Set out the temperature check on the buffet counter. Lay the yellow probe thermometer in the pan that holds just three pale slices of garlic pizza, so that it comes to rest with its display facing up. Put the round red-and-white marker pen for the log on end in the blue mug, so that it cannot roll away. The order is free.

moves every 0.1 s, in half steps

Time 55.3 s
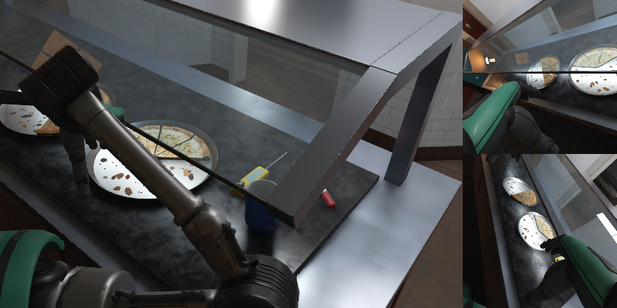C537 R455601379500600500490500599096t515488623i521606624m504606625r487607622l472604602e515607323 L395590422500600500510500400096t515512623i521394624m504394625r487393622l472396602e321573374

hold
Rm500498500
Ri498500500m500481499r500489501l500498501
Ri496500500m500456485r500458494l502476507
Ri495500500m502446462r502437467l506446496
Rm502461457r503451448l507440468
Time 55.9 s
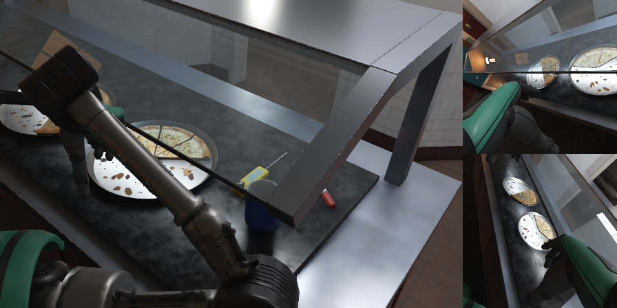C537 R455601379500600500490500599076t515488623i517605624m505552598r489548601l476560605e515607323 L395590422500600500510500400096t515512623i521394624m504394625r487393622l472396602e321573374

Ri498500500m502484471r502479458l505464455
Rl501490466
Rm500499494l500501485
Rm500500495r500500498
R500498500r500500498l500501497 L500502500e502510510
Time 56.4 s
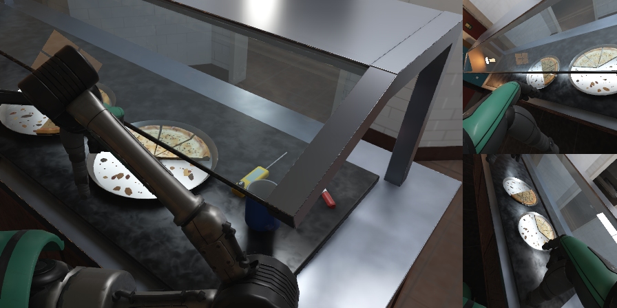C537 R455601379500600500490500599072t515488623i515606624m506544575r490539569l478539561e515607323 L395590422500600500510500400096t515512623i521394624m504394625r487393622l472396602e321573374

Rr500500498e496500495 L501510502e503532527
R500498500r500500498e491502491 L499520503e506552537
Re489506490 L498528505e507562541
Rr500501499l501500500e485508491 L499532503e511568539
R499496498r500501499e483510492 L500536500498500501500e513570538
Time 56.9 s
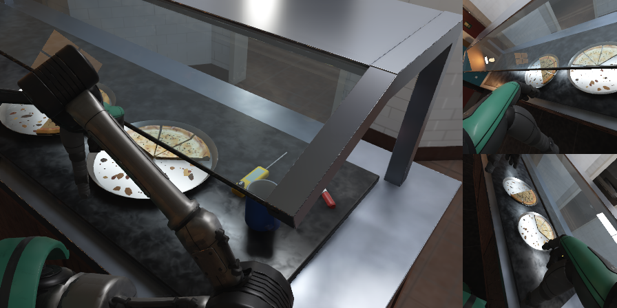C537 R455601379500600500490500599072t515488623i515606624m506544574r490540567l479539559e513607321 L395597423500600499510499400096t515512623i521394624m504394625r487393622l472396602e323586383

Re480512494 L500538500e514568535
R500496500e480514496 L500536500e506554523
Re480514500 L499536498500500500500e500540513
R500500500e483514501 L499528498e496528506
Re486514502 L500522496e497520503
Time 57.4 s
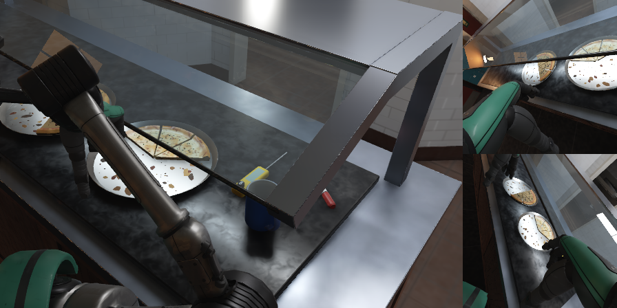C537 R455601379500600500490500599072t515488623i515606624m506544574r490540567l479539559e508611320 L395607423500600499510499401096t515512623i521394624m504394625r487393622l472396602e324600389

R499500498e490510502 L500516496e498514501
R500500500e493506503 L500508496e498508501
L500500496
hold
L500500500502500499500
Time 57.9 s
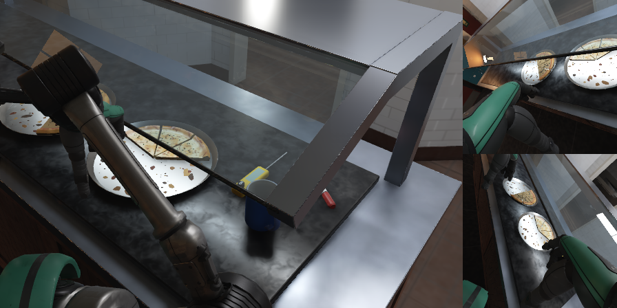C537 R455601379499600500490499599072t515488623i515606624m506544574r490540567l479539559e506613320 L395608422500600499510499400096t515512623i521394624m504394625r487393622l472396602e324602389

hold
hold
R503496501499504507500t500504501i500496501
R509492500496510515500t500510502i500491502
R513486500493514523500t500511501i500488501 L502500499
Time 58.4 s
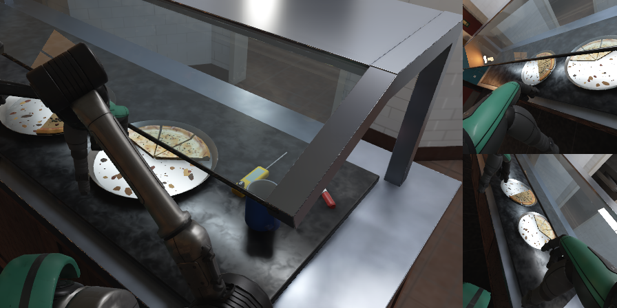C537 R456600379492600498494501600061t515495625i515598625m506544574r490540567l479539559e507613321 L395608422500600500510500401096t515512623i521394624m504394625r487393622l472396602e324602389

R518484501494516529500t500513500i500487500
R521482502494518531500t500510500i500489500
R522480501495518533500t500505500i500495500
R524480500495518533500i500499500
R526482499495518533500t500506500i500494500m500500499r500500499
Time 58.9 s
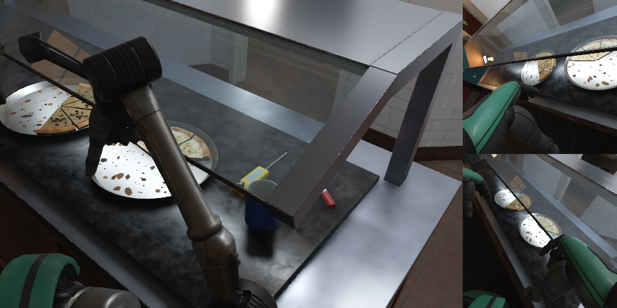C537 R460595379462592497509507599044t515506625i515586625m506544574r490540567l479539559e509618322 L395608422500600500510500401096t515512623i521394624m504394625r487393622l472396602e324602389

R528482498498516534500t500501500i500498500m501500500
R530480497499516536500t500502500i500497500m501500500e513530505
R533480496499516536500i500501500m500500501e511528504
R534478493501516535500e511532504
R536478492502514534500e504528489
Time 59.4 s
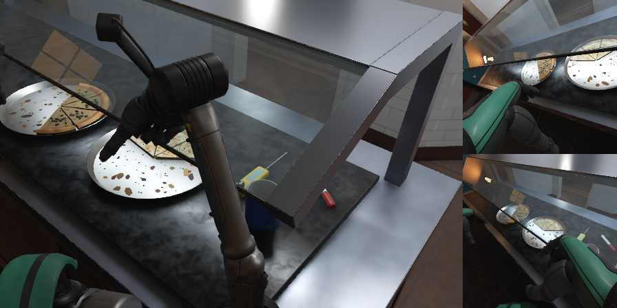C537 R468589378434575503520514597040t515509625i515583625m506544575r490540566l479539559e513626324 L395608422500600500510500401096t515512623i521394624m504394625r487393622l472396602e324602389

R540476491502514534500e502526479
R544474485503514536500e502528486
R548474480503512536500e505528496
R550474479505512535500e504530494
R553474480505512535500e501528488
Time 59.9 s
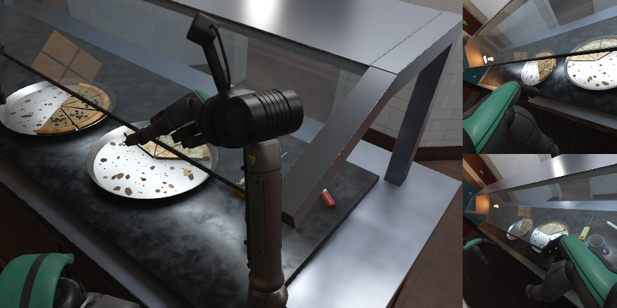C537 R480581375414548514526518595040t515509625i515584625m506544575r490540566l479539559e514634321 L396608422500600500510500400096t515512623i521394624m504394625r487393622l472396602e324602389

R554476480506510537500e500526485
R556478479506508537500
R560478482508508536500
R562480483508510536500
R564482482506510537500
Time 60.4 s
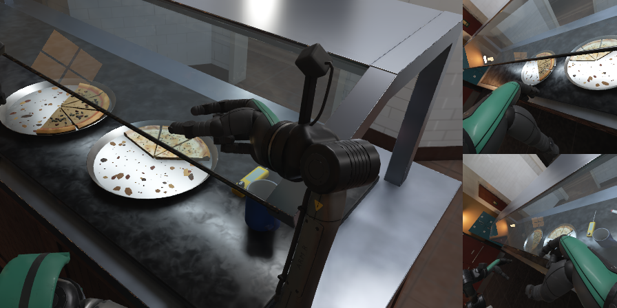C537 R495574370404515523526522594040t515509625i515584625m506544575r490540566l479539559e514641317 L395608422500600500510500401096t515512623i521394624m504394625r487393622l472396602e324602389

R565484479508508536500
R564484477508508536500
R567486478508510536500
R569488477508512536500
R571490477509512535500
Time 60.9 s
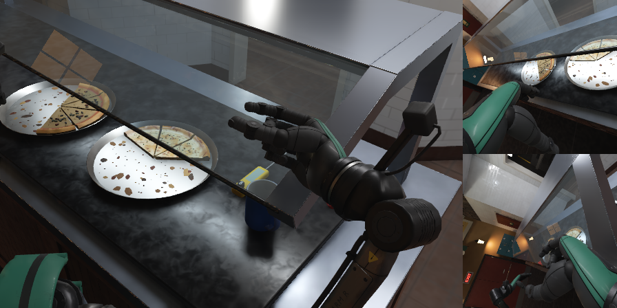C537 R514569365407480531526525593040t515509625i515584625m506544575r490540566l479539559e512647314 L395608422500600500510500400096t515512623i521394624m504394625r487393622l472396602e324602389

R571494478509512535500
R572498480508510536500
R575506486506510537500e497522497
R577514491506512537500e497526499
R580520497506512537500
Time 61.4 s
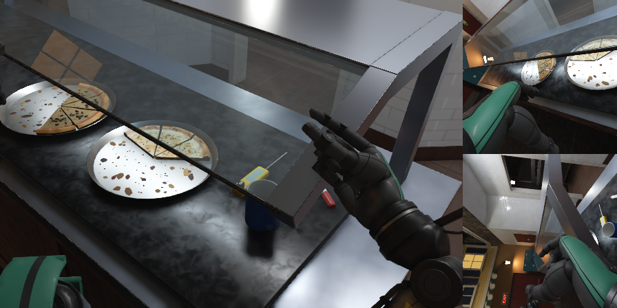C537 R535569362423449538526528592040t515509625i515584625m506544575r490540566l479539559e511652313 L395608422500600500510500401096t515512623i521394624m504394625r487393622l472396602e324602389

R579524499506512537500
R575530505504510538500
R569534512504510538500
R566540525503510536500
R561546534501510537500
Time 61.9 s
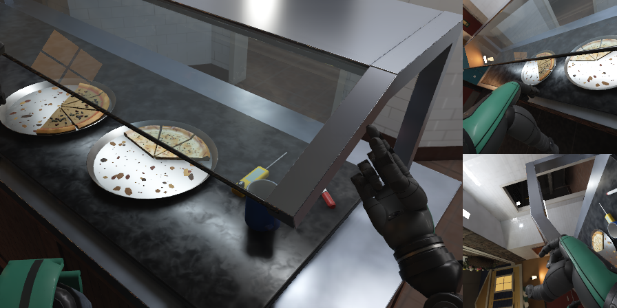C537 R555577366448425541524534591040t515509625i515584625m506544575r490540566l479539559e510660311 L395608422500600500510500401096t515512623i521394624m504394625r487393622l472396602e324602389

R556550541500510538500
R551554545500510539500
R546556547500510539500
R538554551500510538500
R528552557500508538500
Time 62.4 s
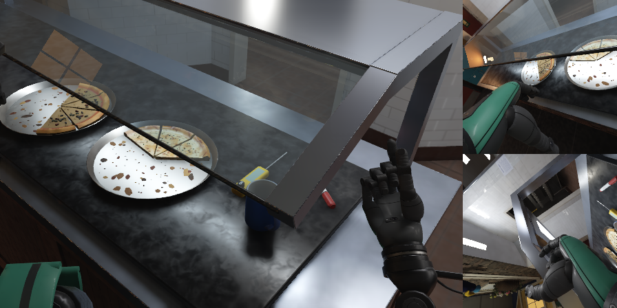C537 R569591379481412544518541589040t515509625i515584625m506544575r490540566l479539559e506669309 L395608422500600500510500401096t515512623i521394624m504394625r487393622l472396602e324602389

R519548562500508538500
R510546566500508538500
R503544569500506538500
R495540571498506538500
R488540571498506538500
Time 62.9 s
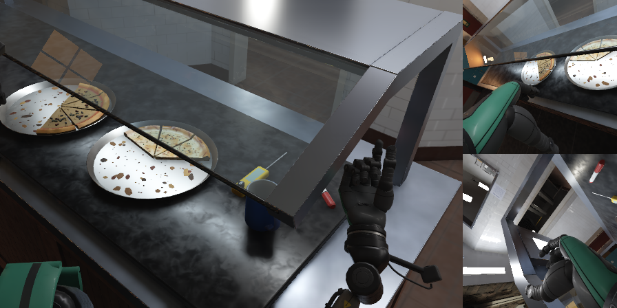C537 R571603398515412545507547588040t515509625i515584625m506544575r490540566l479539559e503672306 L396608422500600500510500401096t515512623i521394624m504394625r487393622l472396602e324602389

R481540570498506538500
R476540568498506538500
R471542566496504539500
R468544565495504537500
R464544565497504537500
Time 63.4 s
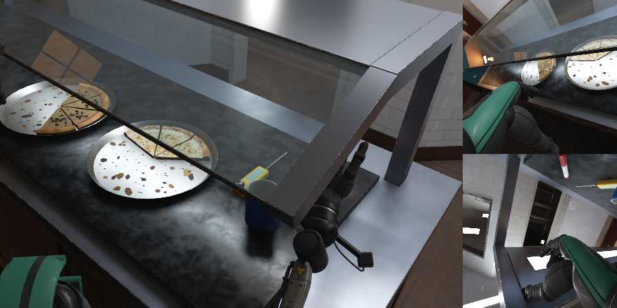C537 R565615417547425547494550586040t515509625i515584625m506544575r490540566l479539559e504662302 L395608422500600500510500401096t515512623i521394624m504394625r487393622l472396602e324602389

R463542563497504537500
R464538556496504535500
R465534549496504530500
R470530540496504526500
R475524531496502520500
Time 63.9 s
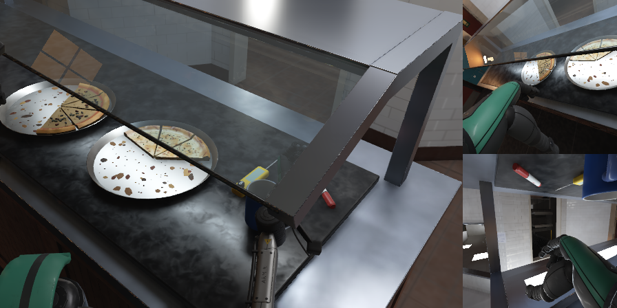C537 R557626430567443547483549585040t515509625i515584625m506544575r490540566l479539559e508648305 L395608422500600500510500401096t515512623i521394624m504394625r487393622l472396602e324602389

R484514518
R495504504500500504500
hold
R500498500500500500500
R499500503500500500500
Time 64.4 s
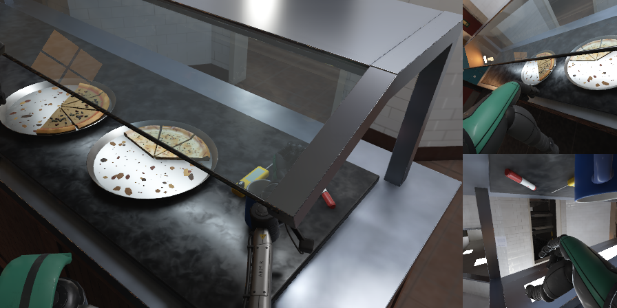C537 R556627432569445547481549585040t515509625i515584625m506544575r490540566l479539559e509645306 L395608422500600500510500401096t515512623i521394624m504394625r487393622l472396602e324602389

R489508514499502507500
R475518527499502518500
R461528540498502525500
R454536548496504530500
R449542552494506536500
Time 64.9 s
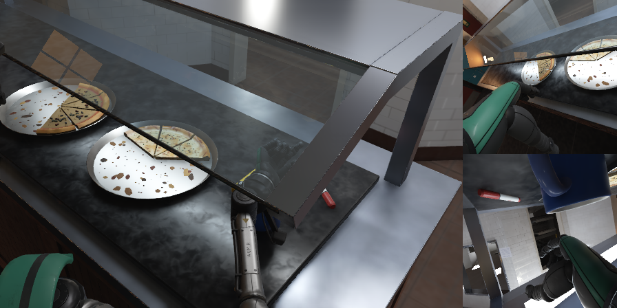C537 R547634441580462547473547584040t515509625i515584625m506544575r490540566l479539559e512641313 L395608422500600500510500401096t515512623i521394624m504394625r487393622l472396602e324602389

R447544553492506536500
R451546551491504537500
R455548547488504536500
R459548545488504536500
R463546545486504537500
